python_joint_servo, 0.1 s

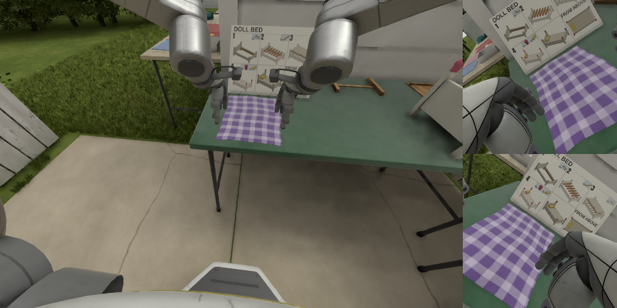R joints 132 55 -122 112 -95 46 -95, 579 -101 132, 0 6 -100, 100 -1 0, 64, tips 12 10 134, 25 91 135, 6 91 135, -12 92 131. L joints 131 54 -121 111 -94 46 -96, 581 92 132, 0 -6 -100, -100 1 0, 64, tips 12 -11 134, 25 -91 135, 6 -91 135, -11 -92 131. Torso joints 500. Base. Head 6 48. Camera 133 9 437, 66 7 -75, 11 -99 0
right.servo_j([2.296, 0.967, -2.127, 1.948, -1.650, 0.798, -1.651])
right.gripper.move(0.064)
right.move_thumb(0.012, 0.010, 0.134)
right.move_index(0.025, 0.091, 0.135)
right.move_middle(0.006, 0.091, 0.135)
right.move_ring(-0.012, 0.092, 0.131)
left.servo_j([2.289, 0.947, -2.116, 1.929, -1.636, 0.795, -1.673])
left.gripper.move(0.064)
left.move_thumb(0.012, -0.011, 0.134)
left.move_index(0.025, -0.091, 0.135)
left.move_middle(0.006, -0.091, 0.135)
left.move_ring(-0.011, -0.092, 0.131)
torso.move(0.500)
base.move(0.000, 0.000, 0.000)
head.move(0.105, 0.837)

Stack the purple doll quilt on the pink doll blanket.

right.servo_j([2.260, 0.931, -2.143, 1.965, -1.736, 0.774, -1.558])
right.move_ring(-0.012, 0.093, 0.132)
left.servo_j([2.253, 0.907, -2.132, 1.941, -1.719, 0.768, -1.580])
left.move_index(0.025, -0.091, 0.136)
left.move_middle(0.006, -0.092, 0.136)
